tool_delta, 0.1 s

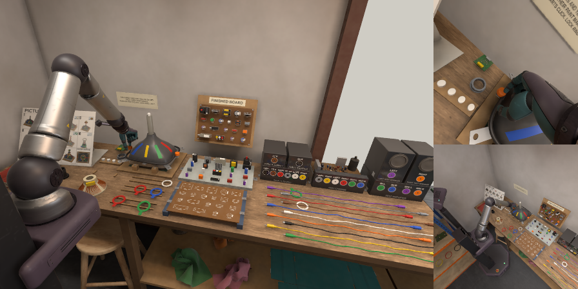R -470 606 1112, 0 100 1, 2 -1 100, 19, tips 15 24 124, 15 73 127, 7 43 74, -10 40 66, -22 40 59. Base. Camera 708, 1 46 89, 100 -3 0

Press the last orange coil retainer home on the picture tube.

R515490494503493510499t500502500i499498500m500500500r500500499l501500499 B500500500
